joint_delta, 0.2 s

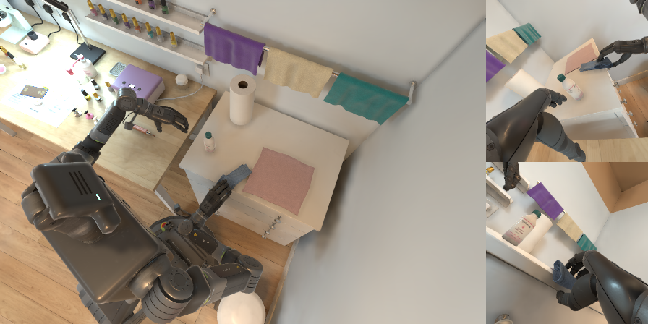R joints 38 24 -109 102 -67 -98 109, 380 -32 317, 87 5 -49, 49 3 87, 42, tips 15 24 125, 21 88 125, 4 74 126, -13 68 122, -28 71 109. L joints 7 38 13 120 73 -86 -31, 391 280 431, 11 -14 -98, -63 75 -18, 96, tips 15 12 123, 21 -106 124, 4 -106 125, -13 -107 122, -28 -104 102. Torso joints 296. Base. Camera 148 -302 1397, 33 25 -91, 69 -73 5

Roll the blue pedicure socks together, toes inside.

R503503503507503502496493t500504500i500500500m500493500r500496500l500495500 B500500500
